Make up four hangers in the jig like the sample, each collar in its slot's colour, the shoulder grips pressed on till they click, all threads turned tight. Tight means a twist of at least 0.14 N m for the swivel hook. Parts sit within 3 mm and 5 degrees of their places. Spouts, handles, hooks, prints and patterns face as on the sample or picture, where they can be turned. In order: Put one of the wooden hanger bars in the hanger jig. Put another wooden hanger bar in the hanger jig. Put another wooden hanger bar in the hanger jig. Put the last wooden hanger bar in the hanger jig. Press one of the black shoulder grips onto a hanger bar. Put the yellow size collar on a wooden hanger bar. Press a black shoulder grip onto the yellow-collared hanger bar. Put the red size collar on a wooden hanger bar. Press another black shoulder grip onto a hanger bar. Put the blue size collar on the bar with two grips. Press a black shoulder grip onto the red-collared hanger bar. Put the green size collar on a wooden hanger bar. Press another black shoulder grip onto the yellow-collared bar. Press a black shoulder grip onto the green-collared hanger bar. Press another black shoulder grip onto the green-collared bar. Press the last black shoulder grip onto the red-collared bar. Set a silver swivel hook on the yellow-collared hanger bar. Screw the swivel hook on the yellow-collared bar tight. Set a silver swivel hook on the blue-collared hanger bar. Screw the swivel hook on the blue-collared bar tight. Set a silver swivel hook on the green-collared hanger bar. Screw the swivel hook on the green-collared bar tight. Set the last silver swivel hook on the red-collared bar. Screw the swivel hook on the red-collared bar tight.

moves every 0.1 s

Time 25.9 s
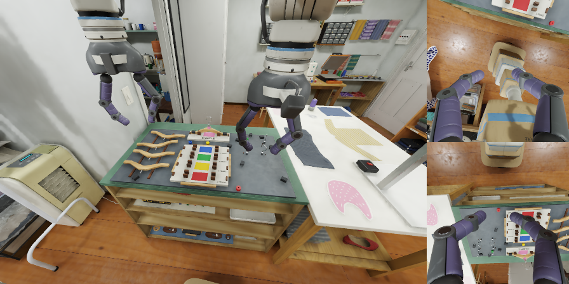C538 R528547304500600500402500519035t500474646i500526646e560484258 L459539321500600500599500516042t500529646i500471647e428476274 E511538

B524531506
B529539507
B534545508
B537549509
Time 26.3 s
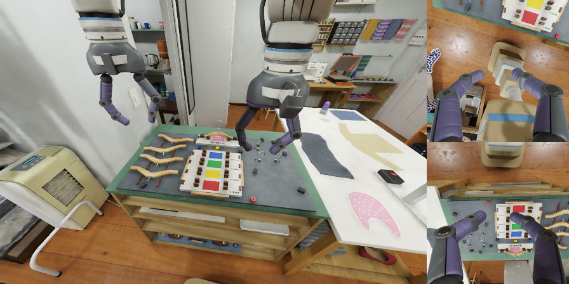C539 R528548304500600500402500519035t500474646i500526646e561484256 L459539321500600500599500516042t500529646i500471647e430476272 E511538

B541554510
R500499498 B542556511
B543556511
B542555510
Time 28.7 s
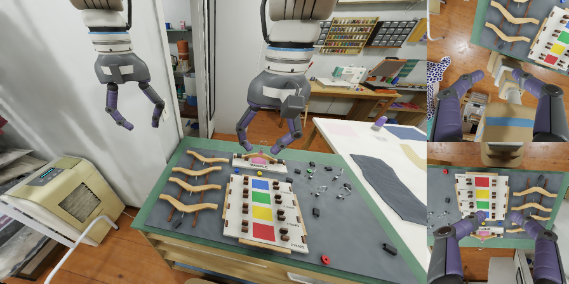C539 R528547304500600500402500519035t500474646i500526646e560484258 L459546322500600500598500519042t500529646i500471647e426477276 E511538

L507552516500487500500
L509560518501485500500
L510563519501484500500
L509562518501484499500
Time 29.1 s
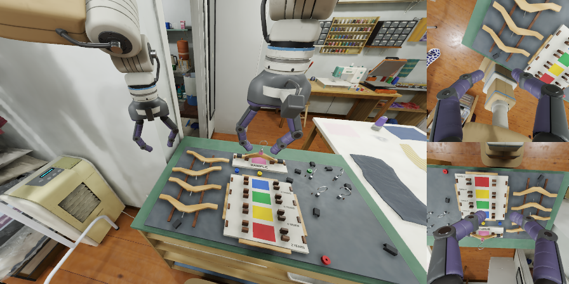C539 R528547304500600500402500519035t500474646i500526646e560484258 L463571330499600499592501539042t500529646i500471647e424488290 E511538

L509562518501484499500
L508562518501484499500
L509563519501484500500
L508563519501484500500
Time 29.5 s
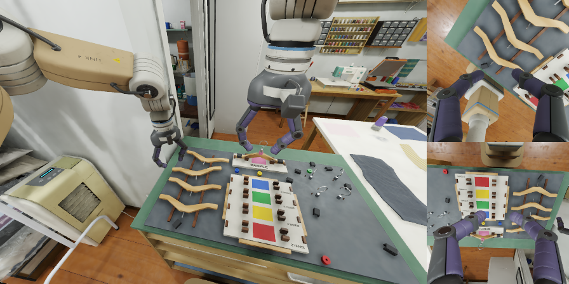C539 R528547304500600500402500519035t500474646i500526646e560484258 L466597338500600499581501559042t500529646i500471647e427504303 E511538

L509564519501484500500e516551525
L509564519501484500500e516557522
L508564518501484500500
L507560517502485500500
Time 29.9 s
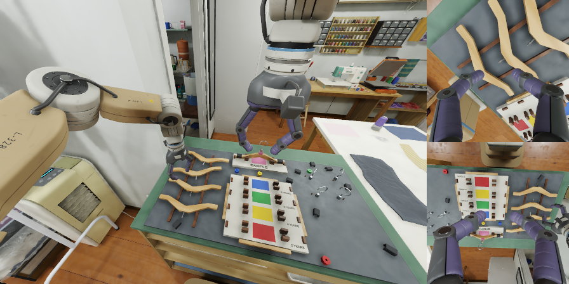C539 R528548304500600500402500519035t500474646i500526646e560484258 L469624346500600499565501576042t500529646i500471647e434525311 E511538

L507557516502486500500
L505542511502491500500e520541503
L503528506501495500500e514532498
L502513502
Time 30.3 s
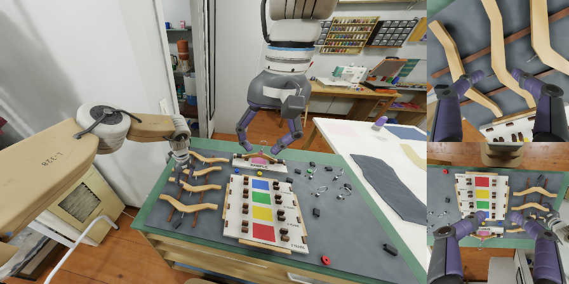C539 R528547304500600500402500519035t500474646i500526646e560484258 L471640351500600499556501583042t500529646i500471647e441542312 E511538

L501502500501500500500
hold
L500498498
hold
L500500498
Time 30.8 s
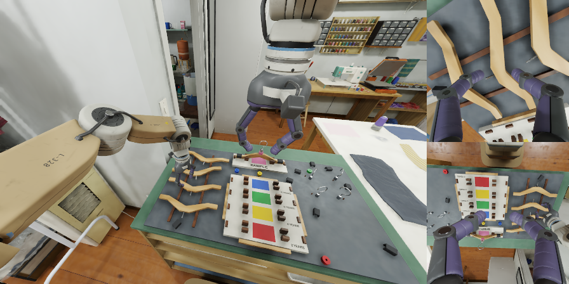C539 R528547304500600500402500519035t500474646i500526646e560484258 L471640351500600500556500583042t500529646i500471647e442543312 E511538

L499505499
L498513499
L498522499
L499526498
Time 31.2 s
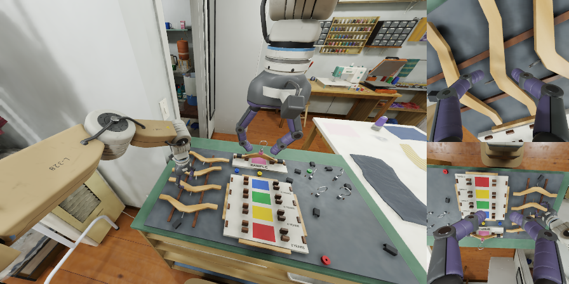C539 R528547304500600500402500519035t500474646i500526646e560484258 L470646352500600500556500583042t500529646i500471647e443547312 E511538

L500521498501501500500
L500513498
L501505498
hold
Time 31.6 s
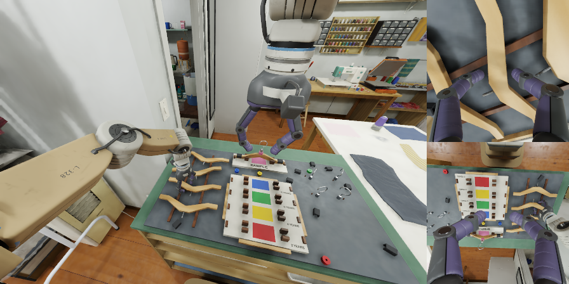C539 R528547304500600500402500519035t500474646i500526646e560484258 L470653352500600500557500582042t500529646i500471647e445553311 E511538

L500498498
hold
hold
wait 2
L500497497
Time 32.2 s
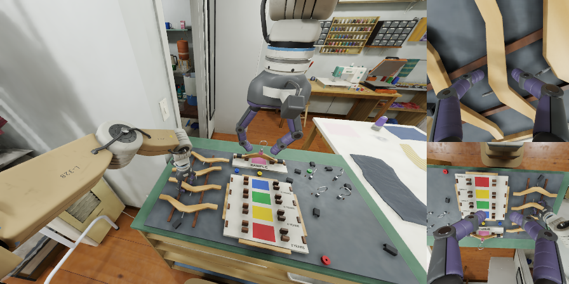C539 R528547304500600500402500519035t500474646i500526646e560484258 L470653352500600500557500582042t500529646i500471647e445553311 E511538

hold
hold
hold
L500499498t500488500i500512500
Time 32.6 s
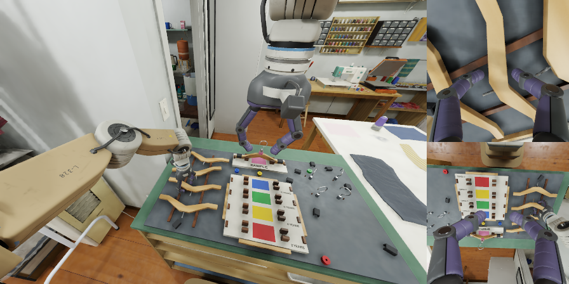C539 R528547304500600500402500519035t500474646i500526646e560484258 L470653351500600500557500582041t500529646i500471647e445552311 E511538

L500500498t500493499i500510498
Lt500496500i500504500
Lt500496499i500504499
Lt500485495i500518493
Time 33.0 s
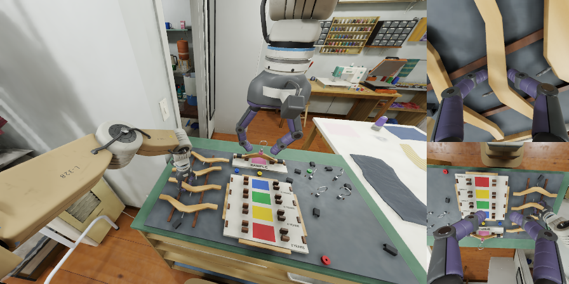C539 R528547304500600500402500519035t500474646i500526646e560484258 L470653351500600500557500582026t500521646i500478646e445553311 E511538

Lt500477490i500532485
Lt500474487i500538480
Lt500475488i500537481
R501501498t500504500i500496500 L500497498
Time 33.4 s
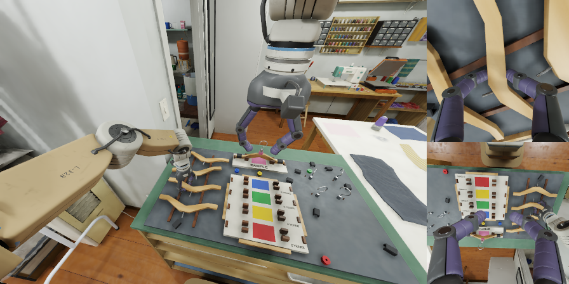C539 R528547304500600500402500519035t500474646i500526646e560484258 L470653351500600500557500582023t500519645i500480646e445553311 E511538

R502509501501500503500 L500490498500499500500
R503520505501500506500i500496500e532509515 L502481496500497499500
R506536511503500513500t500503499i500495499e557517522 L511472489498488494500e480487504
R506550515504500520500t500510497i500485495e575533527 L521466480496479490500
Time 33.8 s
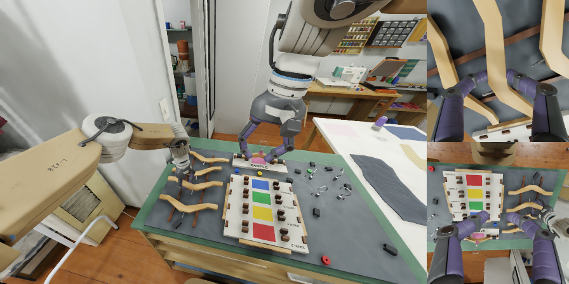C539 R529559308488599502402488519024t500479645i500520646e573487263 L473645349505600499547498588023t500519645i500480646e441548312 E511538

R504555516505500525500t500503500i500495499e578552530 L526467476494473487500
R504559517505500526500t500508498i500488496 L528470473493470486500
R505558517506500525500t500494502i500508503 L528475474491470486500
R505560518506500526500t500494502 L528476473489469486500
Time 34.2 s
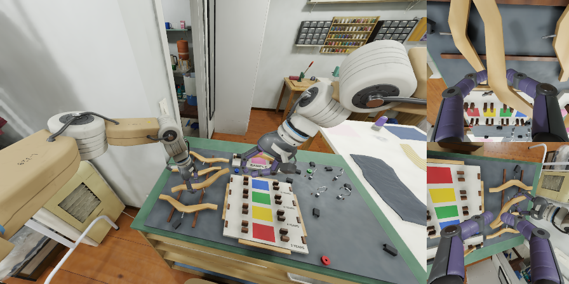C539 R529583315454589508413454516016t500482645i500515645e601511273 L484634339525597496507502600023t500519645i500480646e426546312 E511538

R504556517505500525500 L528478473487470486500
R505555516505501523500 L529479472485471486500
R504541513504501516500 L529481473484472487500
R503527508503500509500 L529481473483473487500
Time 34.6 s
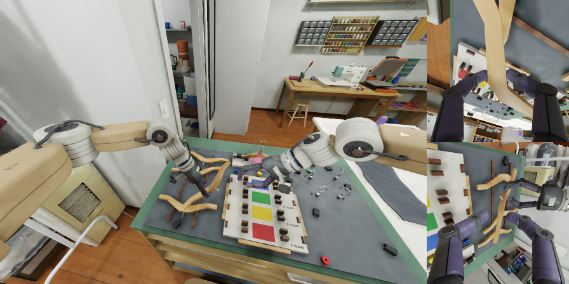C539 R530602322432572512429431514026t500479646i500521646e614536272 L497626328545589492469524592023t500519645i500480646e418551310 E511538

R501513503502500504500e501510500 L528482473481473487500
Re499502500 L528482474480474487500
L527483474479476488500
L526485476480479489500
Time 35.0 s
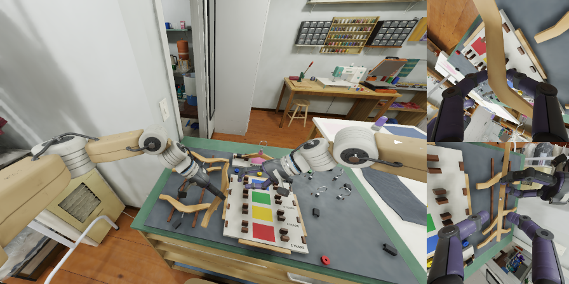C539 R530605322431571513431429513026t500479646i500521646e615539272 L509619318563576488447554565023t500519645i500480646e414559308 E511538

L522487481484485492500
L516490485490491495500
L509494491495496497500
hold
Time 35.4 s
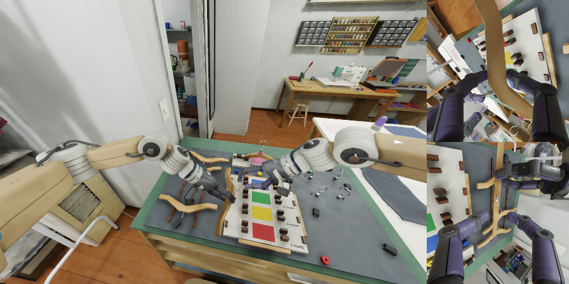C539 R530605323431571513431429513026t500479646i500521646e615539272 L515616313570570487444565550023t500519645i500480646e414564306 E511538

hold
L499498499501500500500
hold
hold
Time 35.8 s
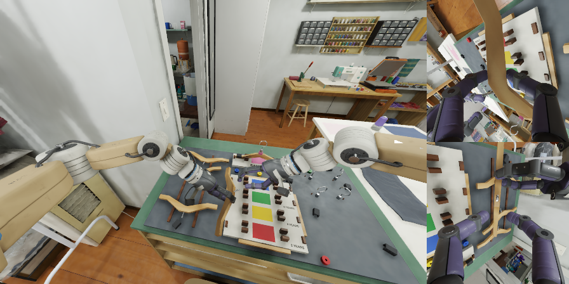C539 R530605323431571513431429513026t500479646i500521646e615539272 L515616313570570487444565551023t500519645i500480646e414564306 E511538

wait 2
R499498499 L500499499
R498498499 L500500499
hold
L499499499
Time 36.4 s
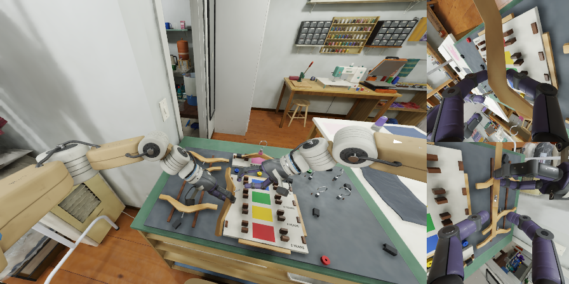C539 R530605323431571513430429513026t500479646i500521646e615539272 L515616313570570487444565551023t500519645i500480646e414564306 E511538

hold
hold
R498503499499500500500
R495508500498501501500
R490513501
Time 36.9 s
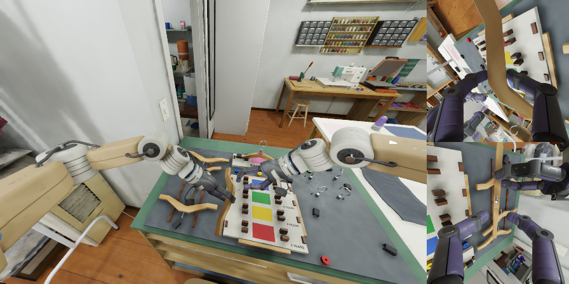C539 R529606323430571513431429514026t500479646i500521646e614540273 L515616313570570487444565551023t500519645i500480646e414564306 E511538

R486516502499501501500
R484517501
R486514501
R489509500
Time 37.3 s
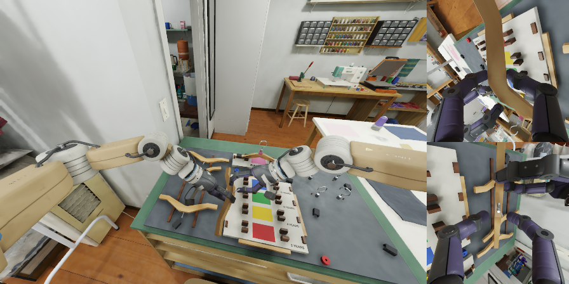C539 R523613324430570512432429516026t500479646i500521646e609545276 L515616313570570487444565551023t500519645i500480646e414564306 E511538

R493505499
R497502499
hold
hold
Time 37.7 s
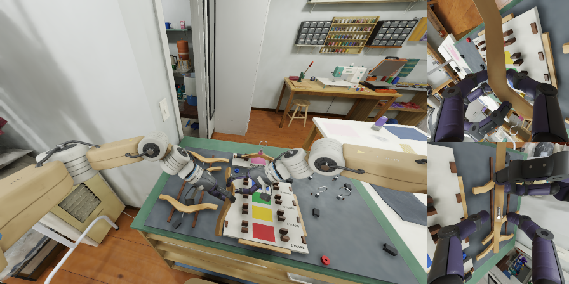C539 R521615324430570512432429516026t500479646i500521646e607546276 L515616313570570487444565551023t500519645i500480646e414564306 E511538

hold
R499499499t500505500i500496500
hold
Rt500505500i500495500
R500499498t500505500i500495500
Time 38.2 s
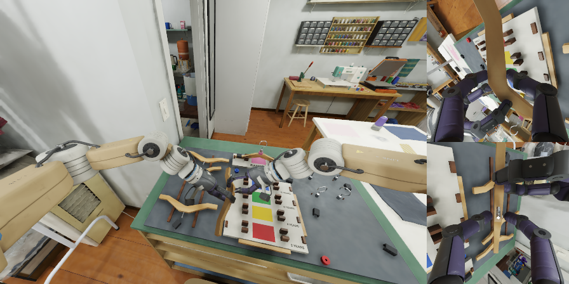C539 R521615324430570512432429516016t500484646i500517646e607546277 L515616313570570487444565551023t500519645i500480646e414564306 E511538

Rt500505500i500495500
Rt500505500i500495500
R500499499t500505500i500495500
Rt500506497i500491496
Rt500519490i500472485
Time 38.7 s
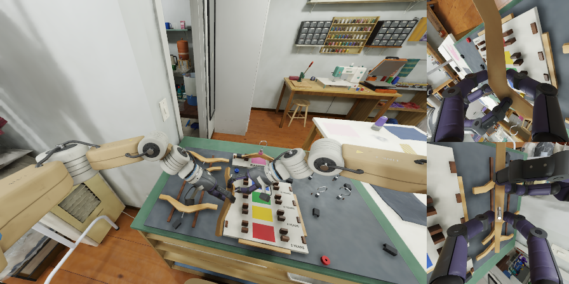C539 R521615324430570512432429516008t500489647i500513647e607546277 L515616313570570487444565551023t500519645i500480646e414564306 E511538

Rt500529481i500459470
Rt500531479i500456467 Lt500481492i500529487
Rt500531479 Lt500493498i500511497
Rt500530480 Lt500501500i500499500
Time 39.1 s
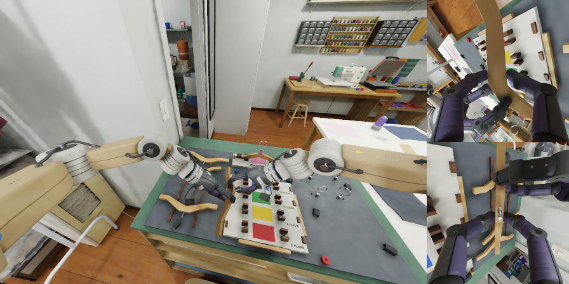C539 R521615324430570512432429516005t500490645i500512646e607546277 L515616313570570487444565551024t500520645i500479646e414564306 E511538

Lt500503500i500497500
Lt500504500i500496500
Lt500507500i500493500
Li500495500
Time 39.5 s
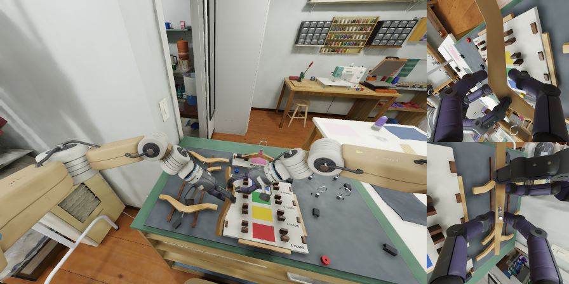C539 R521615324430570512432429516005t500491645i500512646e607546277 L515616313570570487444565551034t500525646i500475646e414564306 E511538

hold
hold
hold
L496494499
R501499499 L490490501500499501500
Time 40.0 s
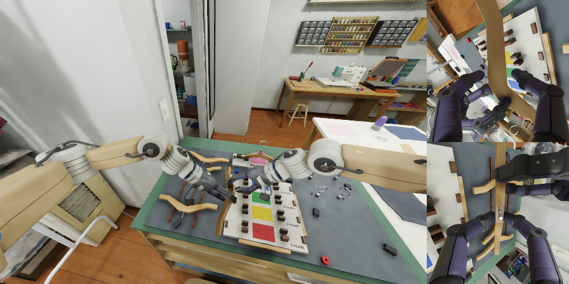C539 R521615324430570512432429516005t500491645i500512646e607546277 L515615313570570487444565551041t500529646i500472646e414564306 E511538

R506499500497503498500 L481492503498497503500
R512501502492507496500 L475499504494493506500
R518502504487513493500 L471510505489486512500
R522503505483518491500 L470519506485478517500e500492503
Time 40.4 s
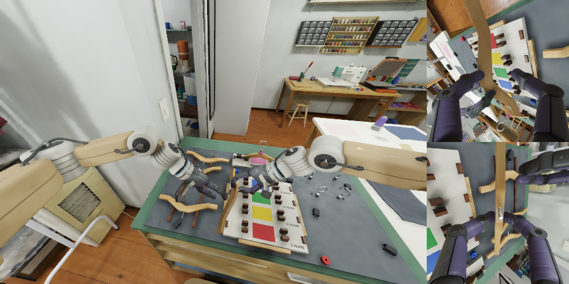C539 R526617325435575511430435529005t500491645i500512646e607545277 L505616316565575488433563539041t500529646i500472646e409561305 E511538

R525503506481522489500 L470521506483473520500
R525504506481523489500 L470519507485472520500
R525503506483524488500 L469516507487471520500
R525505506484526487500e482489508 L468516507488470520500e511490506
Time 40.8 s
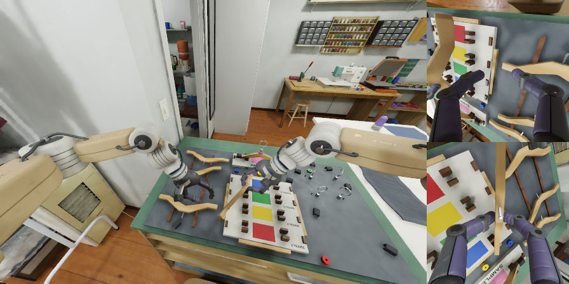C539 R537619328451587509438458566005t500491645i500512646e603541279 L492624319545589492411545494041t500529646i500472646e410558306 E511538

R524505505485526487500 L469515507490469520500e510482507
R525505506486527487500 L468515508492468520500e511477508
R525505506488527487500 L469514508494468519500e513476508
R525506506490527487500 L469514508496467518500e515482507
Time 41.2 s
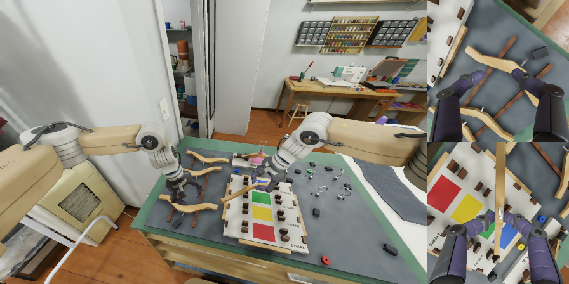C539 R547622332470595505463483591005t500491645i500512646e595538282 L478631323523597496415517450041t500529646i500472646e414550309 E511538

R525507505491527487500 L470514508499468517500e516486506
R524508504492528487500 L473515506500470516500e518491505
R523509504494527487500 L480514504500478512500e517495504
R522510504496525487500 L487512502501487507500e510500502
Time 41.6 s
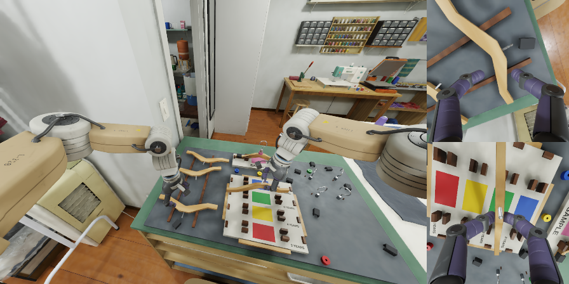C539 R558626334490599501500499600005t500491645i500512646e584539285 L466639326502600499440501420041t500529646i500472646e419546311 E511538

R517511503498519490500 L494507500
R511510501499511494500
R506505499500505497500
R503501497
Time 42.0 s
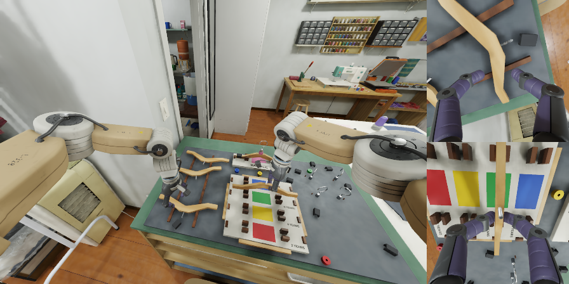C539 R563630336500600500519500598005t500491645i500512646e576543286 L465640326500600500444500417041t500529646i500472646e420546311 E511538

hold
hold
hold
hold
R501498496
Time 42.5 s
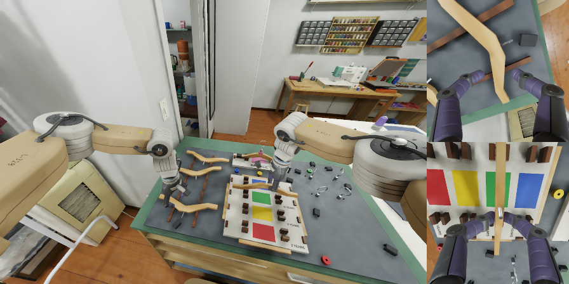C539 R563630336500600500519500598005t500491645i500512646e577543286 L465640326500600500444500417041t500529646i500472646e420546311 E511538

R502499495t500530481i500456466
hold
hold
hold
